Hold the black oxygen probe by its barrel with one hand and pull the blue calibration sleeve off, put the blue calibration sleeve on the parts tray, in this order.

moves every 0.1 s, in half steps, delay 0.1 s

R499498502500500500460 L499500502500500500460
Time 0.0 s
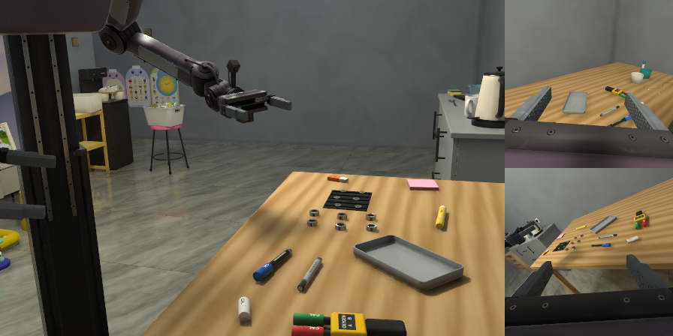C515 R416557431594519527517543411110e296501450 L505542518555507417416509446110e404496597

R505496503501500502460 L499500496504502499460
R514490505501502504460 L498500486508506500460
R525482510500504506500 L497498472515510502500
R538474513501506510500 L497500457524514504500
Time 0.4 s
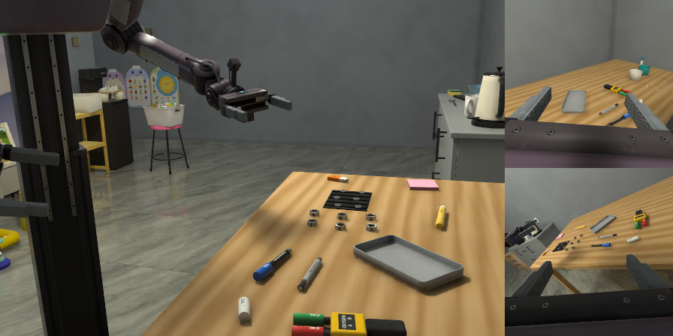C515 R418556432594521526515543411109e296501450 L505542516552511415415511449109e406495598

R545468515502508514460 L495500450530518503460
R547466515502508514460 L495500448532520502460
R547468515504508514465 L494500446532518502471
R548468516504508514500 L495498448532518502500
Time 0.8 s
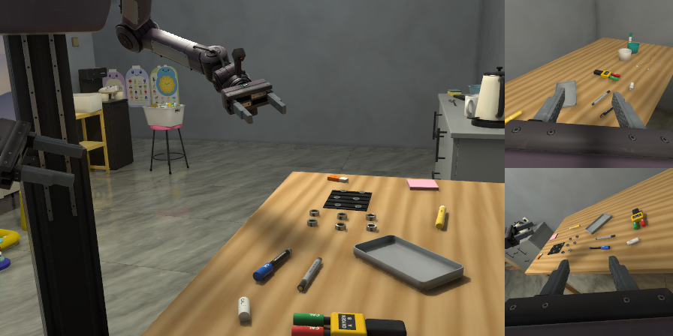C515 R428549435593530521506545411051e297503450 L505542504540531414409519464070e415495602

R546466517502508514500 L494498446532520502500
R545466515502506514500 L495500448532520502500e587514500
R545466515502506514500 L495500450532518504500
R545468515504508514500 L493498448530518505500
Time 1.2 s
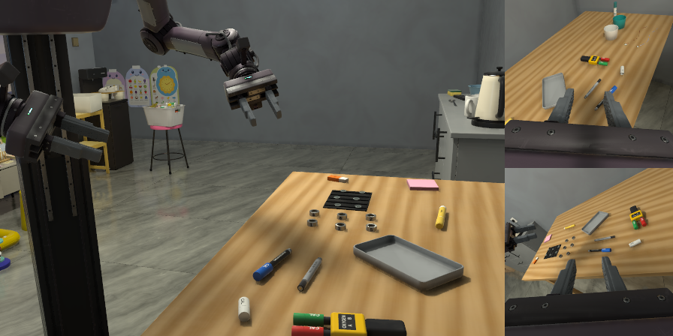C515 R439542438590540517496547412038e303506449 L504543492527552419404523483044e431497604

R545468515504508514500 L493496448530520503500
R545466515502508514500 L493498450532520502500
R545466515502508514500 L494498452532520502500
R545468515502506514500 L494496452532518502500
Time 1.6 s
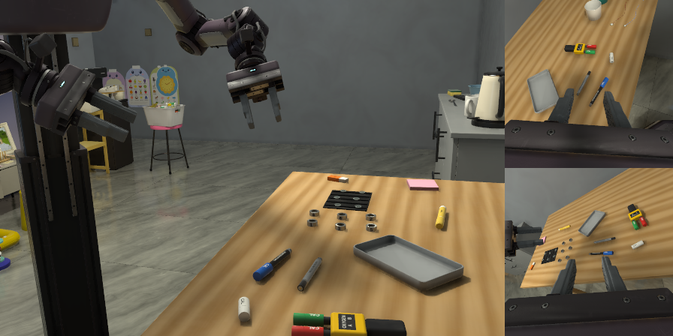C515 R449535441586549512485548413038e313509445 L503543481515570430403523503044e457498599

R541470514504506514500 L494496454530518503500
R536472511503506512500 L496496460527516501500
R532474512501506510500 L495496464525514502500e595460421
R530472513501506510500 L494494469523514502500e575472414
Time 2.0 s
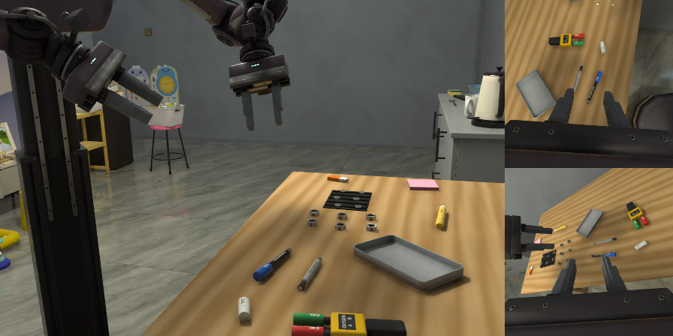C515 R459529444582557509476548415038e327510441 L502543471506584446404519519044e484493584

R530472513503506510500 L496494470523514502500
R530474511503506510500 L495494466521514503500
R527478509503504510500 L492492463521514501500e528504402
R527478509503504510500 L490492463521514501500e539470411
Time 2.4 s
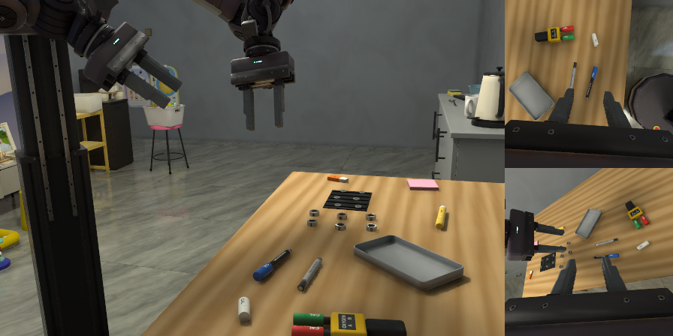C515 R466524446578563506469547417038e340510438 L502542464499592461406513532044e496491565

R523480508500504508500 L493494467519514501500e543442420
R517484508500504506500 L496494470519514503500e540430423
R510488508501502504500 L494494470519512503500e531430422
R507490504501502502500 L495492472519512501500e521434422
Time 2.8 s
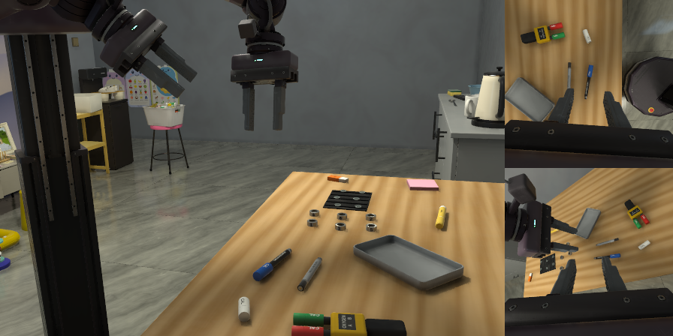C515 R471520448574567505464545419038e351507437 L501542456494597476410505543044e504480547

R501494502 L496492476516510500500e511446431
L498494484512506499500e504460445
R497498503 L498496494506504498500e501480471
Le499496488
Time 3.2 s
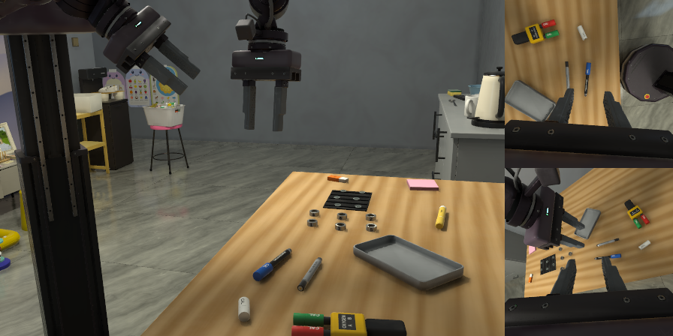C515 R472519448574568504463545419038e353507437 L501541451493599487413500549044e507468534

L497498503500500500500
hold
hold
hold
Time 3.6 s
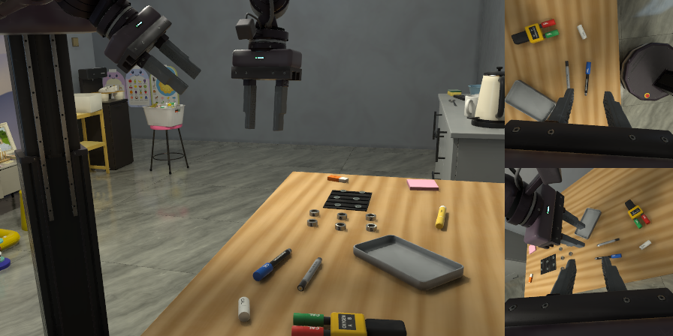C515 R472519448574568504463545419038e354507437 L502541452493599488413500549044e507468533

R493498498 L494498500
L494496500
L494496502
R496498501
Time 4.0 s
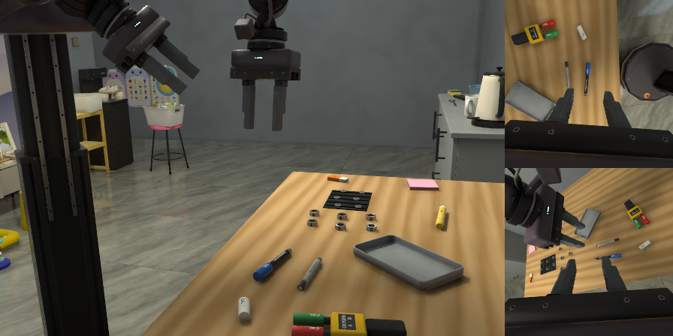C515 R472519448574567504463545419038e353507437 L501540451493599488413500549044e507468533

hold
hold
R496500501e507504504 L498502501
R496508501e507512504 L496508501e500510494
R496520501e506522500 L496520501e500520494
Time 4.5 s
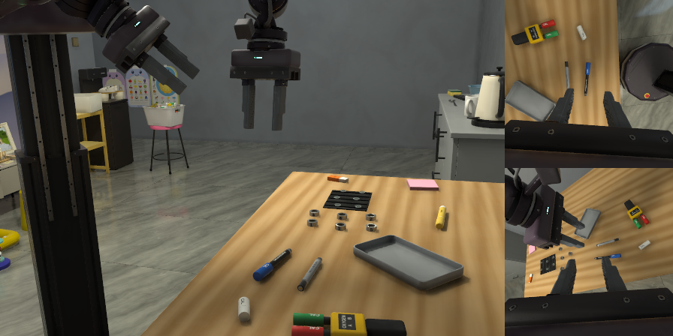C515 R472519448574568504463545419038e353507437 L501541451493599487413500549044e507468533

R498532501e506530498 L498530501e498532494
R498540501500500500500e504538499 L498540501e498542494
R496548501e501542502 L496548501e498546494
R496550501e499544502 L496550501e498548494
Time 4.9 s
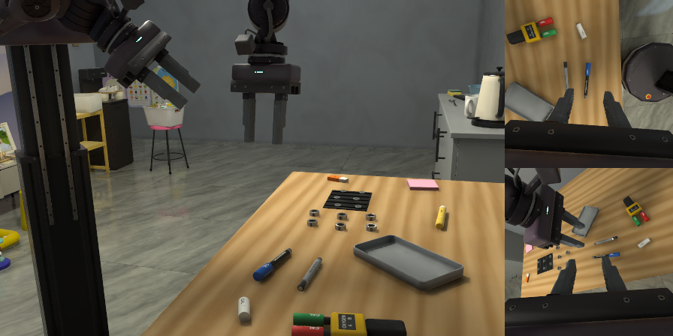C515 R472526448573568504463545419038e354514437 L501548451493599487413500549044e507474533

R496544501e500542500 L496544501e498544494
R496540501e504540499 L496538501e498542494
R496542501e502540499 L498540501e498544494
R498540501e504540499 L498540501e498542494
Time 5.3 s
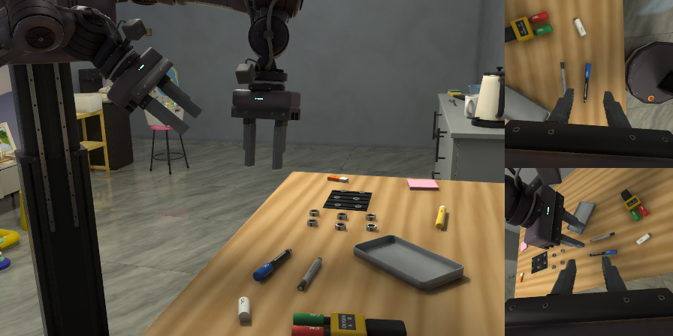C515 R472537448573568504463545419038e353524437 L501558451493599488413500549044e507484533

R498538501e504540499 L496540501e498542494
R496538501e504540499 L496538501e498542494
R496540501e502540499 L496540501e498544494
R496540501e502540499 L498538501e498542494
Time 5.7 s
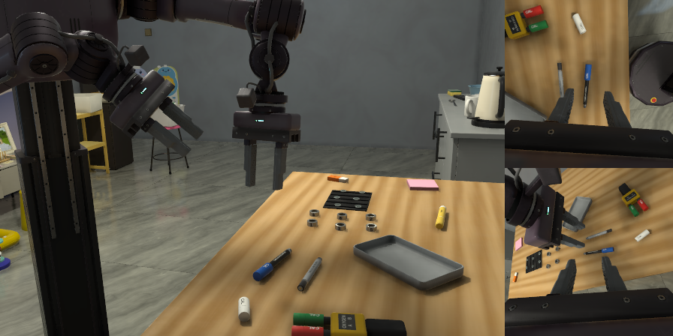C515 R472546448573568504463545419038e353533438 L501568451493599488413500549044e507493533

R498538501e504538499 L498538501e498542494
R498538501e504538499 L499536502e498540494
R496538501e504538499 L497538503e498540494
R496538501e504540499 L496538501e498542494
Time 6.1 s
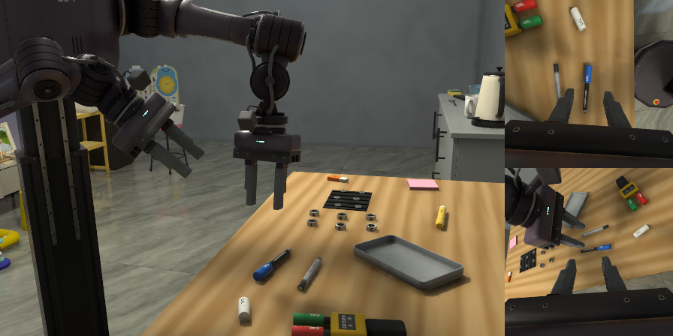C515 R472555448573568504463545419038e353542437 L501576451493599488413500549044e507503533

R496540501e504540499 L498540501e498544494
R498538501e504540499 L498538501e498542494
R498530501e508536498 L498530501e500538494
R498516501e510526497 L496516501e500526494
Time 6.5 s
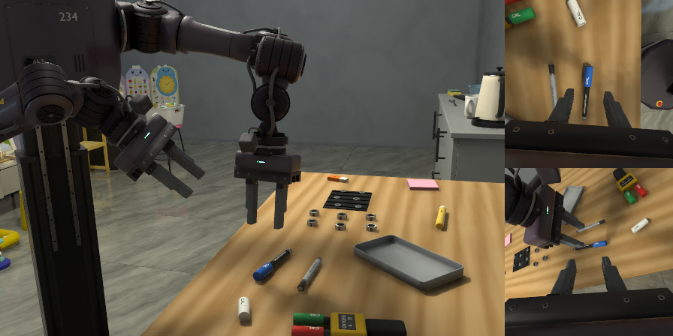C515 R472564448573568504463545419038e353551437 L501586451493599488413500549044e507512533

Le499514496
hold
hold
R496502501
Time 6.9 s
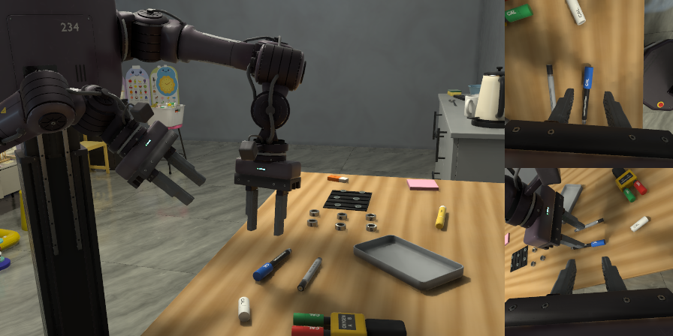C515 R472566448574568504463545419038e354554437 L501588451493599487413500549044e507515533

hold
L498502501
L498510501
L498522501e500496492
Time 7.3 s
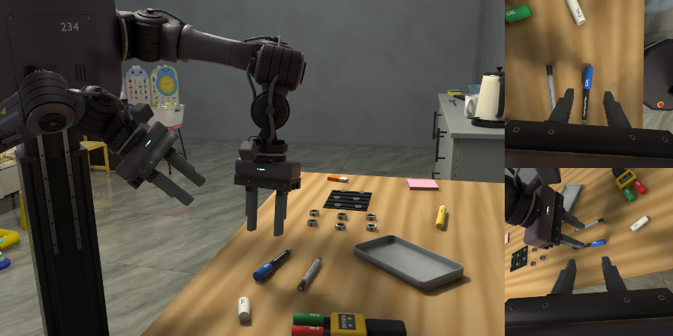C515 R472567448573568504463545419038e354554437 L501588451493599487413500549044e507515533

L498540499e500494492
L497552497e498496486
L495558497e496506485
L497554497
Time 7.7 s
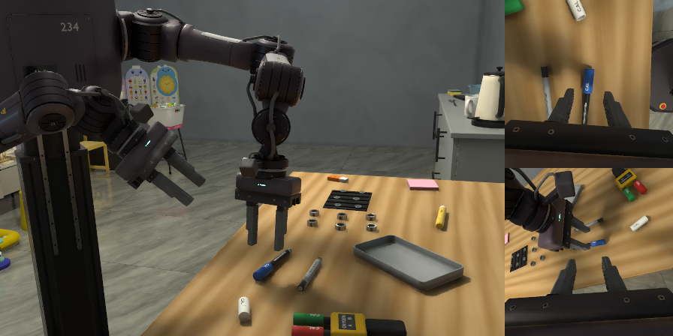C515 R472567448573568504463545419038e354555437 L501596451493599488413500549044e507515532

L498542499
L498528501
L496516501
L496510501
